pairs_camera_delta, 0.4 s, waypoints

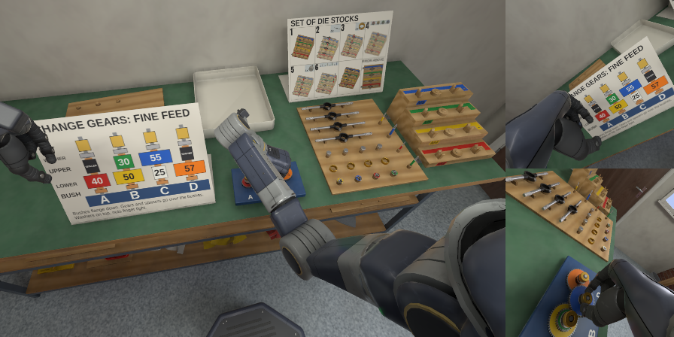R 66 15 753, 0 58 82, 100 -7 5, 7, tips 13 31 124, 16 60 125, 7 45 63, -10 43 56, -22 41 51. L -346 -3 413, -1 58 81, 25 79 -56, 14, tips 15 -27 124, 15 -67 126, 7 -44 74, -10 -40 66, -21 -39 59. Base. Head -14 54. Camera 683, 0 -58 -81

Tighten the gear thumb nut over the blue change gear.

R: position x=-2 y=-1 z=+0 rotation rx=-0.3 ry=+13.2 rz=+18.4 grip=-7 thumb thumb_x=+7 thumb_y=+12 thumb_z=-3 index index_x=+1 index_y=-11 index_z=-3 middle middle_x=+0 middle_y=+0 middle_z=+0 ring ring_x=+0 ring_y=+0 ring_z=+0 little little_x=+1 little_y=+0 little_z=+0 | L: position x=+0 y=+0 z=+0 grip=-1 thumb thumb_x=+0 thumb_y=+0 thumb_z=+0 index index_x=+0 index_y=+1 index_z=+0 middle middle_x=+0 middle_y=+1 middle_z=+0 ring ring_x=+0 ring_y=+0 ring_z=+0 little little_x=+0 little_y=+0 little_z=-1 | base forward=+0 left=+0 turn_left=+0.0
